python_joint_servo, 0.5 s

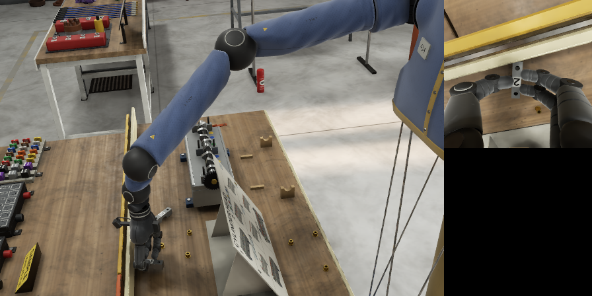R joints 84 2 -124 47 -59 17 -108, 962 -18 33, 0 0 -100, -35 -94 0, 10, tips 0 -19 159, 15 14 161, -15 14 161. Torso joints 887. Base. Camera 873 1090 1081, -12 -84 -52, -98 17 -5
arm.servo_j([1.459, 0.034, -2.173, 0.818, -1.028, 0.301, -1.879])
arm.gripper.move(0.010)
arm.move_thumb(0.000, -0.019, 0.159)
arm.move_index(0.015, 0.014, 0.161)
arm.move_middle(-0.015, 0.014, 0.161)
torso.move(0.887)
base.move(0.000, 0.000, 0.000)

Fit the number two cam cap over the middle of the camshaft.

arm.servo_j([1.597, 0.161, -2.094, 1.068, -1.117, 0.251, -1.752])
arm.gripper.move(0.000)
arm.move_thumb(0.000, -0.008, 0.153)
arm.move_index(0.015, 0.004, 0.156)
arm.move_middle(-0.015, 0.005, 0.156)
